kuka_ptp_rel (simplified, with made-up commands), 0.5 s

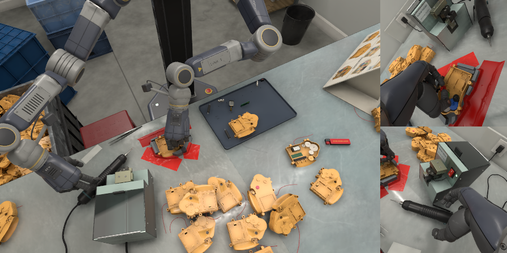R joints 49 68 -36 38 68 -93 -47, 562 -436 82, -23 20 -95, 85 51 -10, 60, tips 15 10 124, 23 84 125, 6 85 125, -10 40 66, -21 39 60. L joints -5 65 -79 73 33 -69 55, 511 -154 32, 1 0 -100, -90 43 -1, 3, tips 18 -34 106, 18 -59 108, 7 -44 66, -10 -41 59, -22 -41 54. Torso joints 489. Base. Camera 883 -178 738, -50 11 -86, 28 96 -4

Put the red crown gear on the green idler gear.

R: PTP_REL {A1 -0.02, A2 0.03, A3 0.01, A4 -0.11, A5 0.01, A6 0.02, A7 -0.07}
R: GRIP(60.5)
L: PTP_REL {A1 0.34, A2 -0.55, A3 0.47, A4 -0.24, A5 0.56, A6 1.08, A7 -0.19}
L: GRIP(0.0)
